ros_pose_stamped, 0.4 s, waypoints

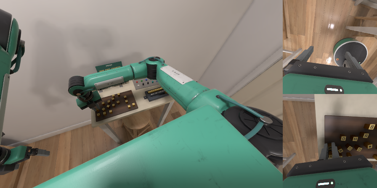R 492 108 37, 0 -1 -100, 15 -99 1, 13. L 344 421 32, 0 0 -100, 0 -100 0, 110. Base. Head -24 53. Camera 123 -30 560, 54 -25 -80, -41 -91 0
right_pose: {position: {x: 0.4919, y: 0.1083, z: 0.0367}, orientation: {x: 0.997, y: 0.075, z: 0.000, w: 0.005}}
right_gripper: {position: 0.0128}
left_pose: {position: {x: 0.3437, y: 0.4213, z: 0.0324}, orientation: {x: 1.000, y: 0.000, z: -0.001, w: 0.000}}
left_gripper: {position: 0.1100}
base: {forward: 0.0000, left: 0.0000, turn_left: 0.000}
head: {pan: -0.425, tilt: 0.926}

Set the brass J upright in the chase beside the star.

right_pose: {position: {x: 0.4924, y: 0.0971, z: 0.0667}, orientation: {x: 0.997, y: 0.075, z: 0.000, w: 0.004}}
right_gripper: {position: 0.0000}
left_pose: {position: {x: 0.3437, y: 0.4209, z: 0.0327}, orientation: {x: 1.000, y: 0.000, z: 0.000, w: 0.000}}
base: {forward: 0.0001, left: 0.0000, turn_left: 0.000}
head: {pan: -0.412, tilt: 0.926}
